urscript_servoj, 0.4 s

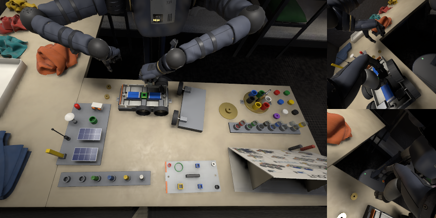R joints 79 74 -80 129 121 -105 -109, 270 -291 133, 0 0 -100, -98 19 0, 43, tips 15 18 124, 24 76 125, 7 76 125, -10 40 66, -21 39 59. L joints 103 10 -107 94 133 -49 -45, 393 -110 137, -10 4 -99, 37 93 0, 18, tips 15 -30 125, 23 -63 125, 6 -63 125, -10 -42 56, -22 -41 51. Torso joints 702. Base. Camera 864 -182 744, -44 15 -89, 20 98 6
servoj([1.3706, 1.2884, -1.3989, 2.2435, 2.1193, -1.8383, -1.9108]) # right
rq_move(141) # right
set_thumb([0.015, 0.018, 0.124]) # right
set_index([0.024, 0.076, 0.125]) # right
set_middle([0.007, 0.076, 0.125]) # right
set_ring([-0.010, 0.040, 0.066]) # right
set_little([-0.021, 0.039, 0.059]) # right
servoj([1.7901, 0.1825, -1.8725, 1.6358, 2.3195, -0.8499, -0.7890]) # left
rq_move(208) # left
set_thumb([0.015, -0.030, 0.125]) # left
set_index([0.023, -0.063, 0.125]) # left
set_middle([0.006, -0.063, 0.125]) # left
set_ring([-0.010, -0.042, 0.056]) # left
set_little([-0.022, -0.041, 0.051]) # left
set_torso([0.702])
set_base([0.000, 0.000, 0.0000])

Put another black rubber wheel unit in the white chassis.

servoj([1.3740, 1.2869, -1.3968, 2.2445, 2.1239, -1.8402, -1.9064]) # right
rq_move(140) # right
set_little([-0.021, 0.039, 0.060]) # right
servoj([1.7703, 0.0968, -1.9876, 1.6565, 2.2089, -0.6058, -0.5566]) # left
rq_move(247) # left
set_thumb([0.016, -0.041, 0.122]) # left
set_index([0.023, -0.057, 0.124]) # left
set_middle([0.006, -0.058, 0.123]) # left
set_torso([0.701])
set_base([0.000, 0.000, -0.0001])
